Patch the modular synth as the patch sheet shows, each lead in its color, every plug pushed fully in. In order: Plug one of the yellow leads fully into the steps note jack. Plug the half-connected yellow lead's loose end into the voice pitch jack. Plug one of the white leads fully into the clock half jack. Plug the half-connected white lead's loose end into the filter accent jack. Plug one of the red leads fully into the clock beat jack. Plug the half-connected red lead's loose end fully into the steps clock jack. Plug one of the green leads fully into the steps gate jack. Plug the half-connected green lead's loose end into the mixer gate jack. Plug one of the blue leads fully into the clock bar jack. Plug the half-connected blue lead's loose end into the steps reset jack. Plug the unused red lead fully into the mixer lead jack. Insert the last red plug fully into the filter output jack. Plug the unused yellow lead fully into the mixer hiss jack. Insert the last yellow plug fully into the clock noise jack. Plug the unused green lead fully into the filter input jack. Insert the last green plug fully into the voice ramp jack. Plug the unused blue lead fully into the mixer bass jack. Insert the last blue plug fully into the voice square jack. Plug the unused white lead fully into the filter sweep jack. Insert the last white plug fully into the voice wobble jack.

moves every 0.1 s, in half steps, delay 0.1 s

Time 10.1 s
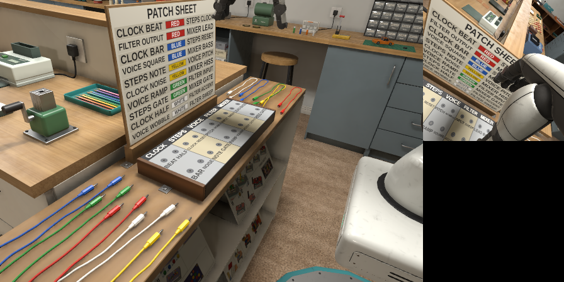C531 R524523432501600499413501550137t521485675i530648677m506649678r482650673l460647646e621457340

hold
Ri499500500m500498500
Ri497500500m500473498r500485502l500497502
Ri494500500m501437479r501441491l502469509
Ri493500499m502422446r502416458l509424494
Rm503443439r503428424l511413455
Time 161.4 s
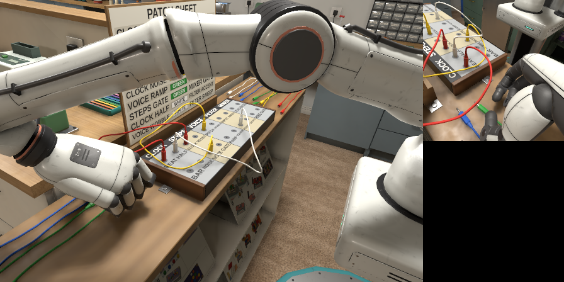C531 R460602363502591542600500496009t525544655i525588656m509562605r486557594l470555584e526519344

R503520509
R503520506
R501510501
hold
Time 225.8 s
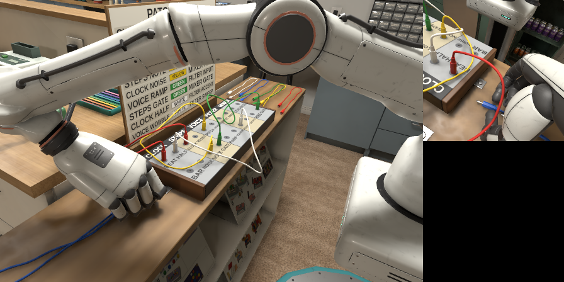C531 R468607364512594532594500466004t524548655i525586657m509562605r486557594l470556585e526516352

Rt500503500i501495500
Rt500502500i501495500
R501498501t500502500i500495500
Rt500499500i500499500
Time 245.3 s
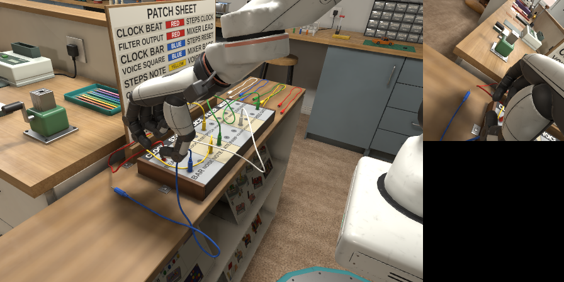C531 R479579366490599505416489553010t524545654i525589656m509562606r486557594l470555585e599456353

R490506496491536503500
R493506496491536503500
R493504496493536504500
R492504497494534506500
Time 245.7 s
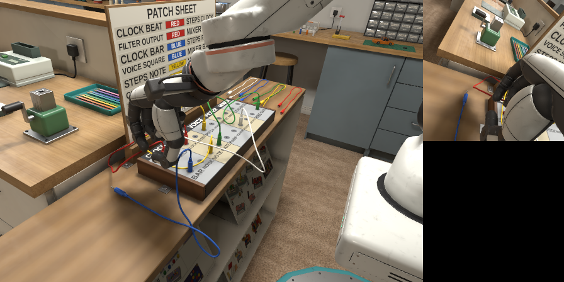C531 R477580364489599502434491575010t524545654i525589656m509562606r486557594l470555585e593457352

R492504497494534506500
R492504494494534506500
R494502494494534506500
R493502496496534507500
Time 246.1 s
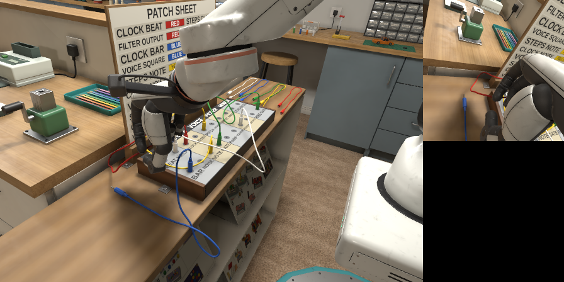C531 R474581363483599501460493591010t524545654i525589656m509562606r486557594l470555585e585459349

R493502496496536507500
R493502496496536507500
R494500494496534507500
R496502496497534508500
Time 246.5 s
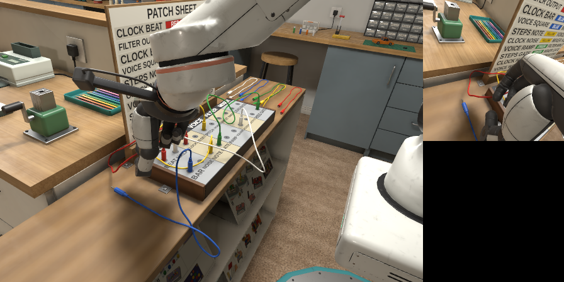C531 R472582362478597503487494599010t524545654i525589656m509562606r486557594l470555585e578462346

R494502497497534508500
R493502496497536508500
R493500493497536508500
R494502494498534510500
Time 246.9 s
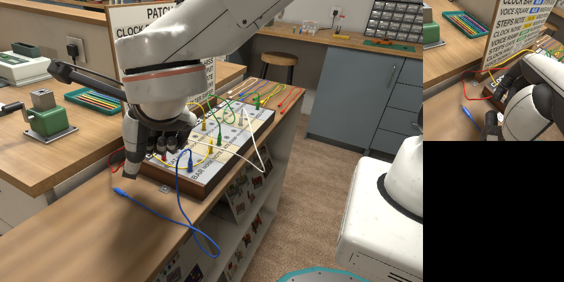C531 R470582361473596507512496599010t524545654i525589656m509562606r486557594l470555585e572464344

R494502494498534510500
R494502494500534508500
R493500493500534508500
R494502494498534510500
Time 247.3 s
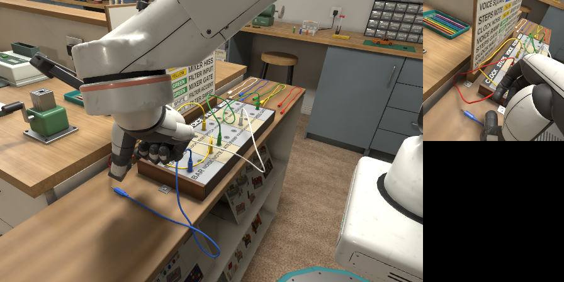C531 R468582360469594515539498592010t524545654i525589656m509562606r486557594l470555585e565469341

R493502496498534510500
R493502496500536511500
R494502494500534511500
R494516494501532507500
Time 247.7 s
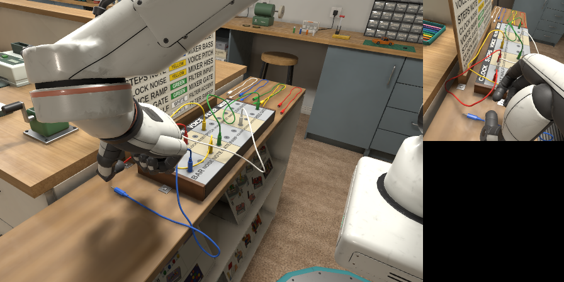C531 R466583359467591524562502578010t524545654i525589656m509562606r486557594l470555585e558474339

R493542496501530501500
R494558497501522499500
R497554500501510496500
R500534500501502496500
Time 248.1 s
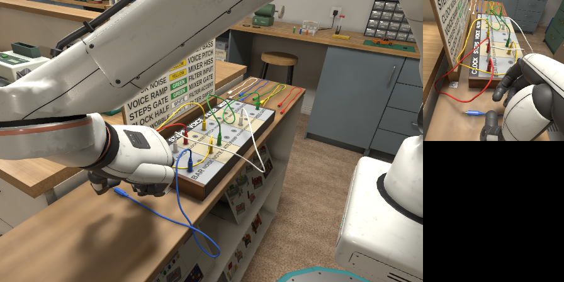C531 R465592358471590532577501564010t524545654i525589656m509562606r486557594l470555585e548483337

R501514501
R503502500
hold
hold
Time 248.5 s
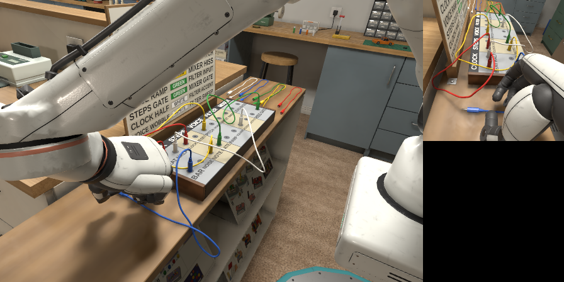C531 R465596358473591533577500564010t524545654i525589656m509562606r486557594l470555585e545486336

R494508514499502501500
R485518525499506501500
R483524528499508501500
R485524525500506503500
